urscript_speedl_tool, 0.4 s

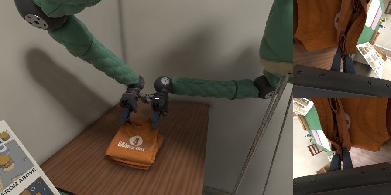R 20 393 632, -24 64 -73, 21 76 61, 7. L -115 393 679, -25 64 -72, -21 -76 -61, 8. Base. Camera 501, -1 38 93, 100 4 0

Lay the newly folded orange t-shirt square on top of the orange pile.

speedl(in_tool([-0.003, 0.041, 0.008, 0.05, 0.00, 0.00]), a=5) # right
rq_move(246) # right
speedl(in_tool([0.001, -0.042, 0.008, -0.06, 0.01, 0.01]), a=5) # left
rq_move(237) # left
set_base([0.000, 0.000, 0.000])
